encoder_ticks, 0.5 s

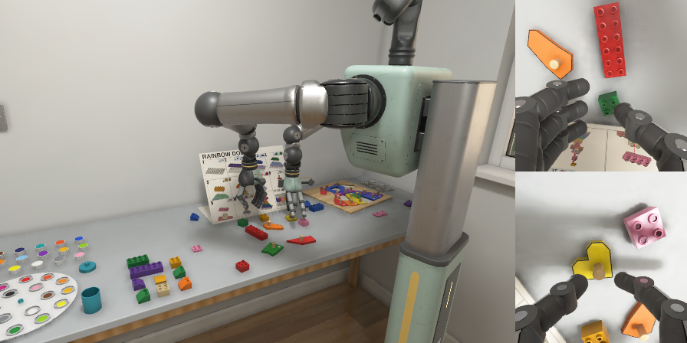R joints 82 21 -112 95 -65 -6 16, 461 -76 49, -6 3 -100, -85 53 7, 24, tips 0 -22 145, 23 102 129, 0 20 147, -23 103 129. L joints 85 28 -104 95 -71 -4 52, 510 109 110, -2 -6 -100, 26 96 -7, 24, tips 0 22 145, 23 -20 146, 0 -20 147, -23 -20 147. Torso joints 782. Base. Camera -341 912 608, 68 -67 -30, -69 -72 3
2977,2284,779,3130,1305,1976,2226,24,0,-22,145,23,102,129,0,20,147,-23,103,129,3013,2365,869,3133,1237,2004,2641,24,0,22,145,23,-20,146,0,-20,147,-23,-20,147,782,0,0,2048

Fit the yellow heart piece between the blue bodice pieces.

2954,2275,769,3102,1324,1964,2210,25,0,-22,145,23,103,129,0,21,147,-23,102,129,3013,2365,869,3133,1237,2004,2641,24,0,21,145,23,-20,146,0,-20,147,-23,-19,146,782,0,0,2048
